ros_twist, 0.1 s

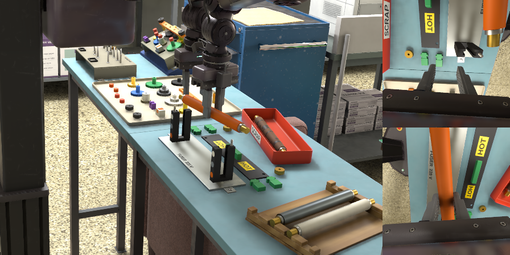R 367 -37 149, 0 0 -100, 98 21 0, 25. L 404 148 138, 2 -1 -100, -100 5 -2, 39. Base. Camera -332 -1357 706, 41 83 -37, 91 -41 6

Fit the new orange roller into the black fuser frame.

right_twist: {linear: {x: -0.043, y: 0.116, z: -0.075}, angular: {x: -0.08, y: 0.02, z: -0.68}}
right_gripper: {position: 0.017}
left_twist: {linear: {x: -0.137, y: 0.059, z: 0.004}, angular: {x: -0.02, y: 0.04, z: 0.10}}
left_gripper: {position: 0.039}
cmd_vel: {linear: {x: 0.000, y: 0.000}, angular: {z: 0.00}}
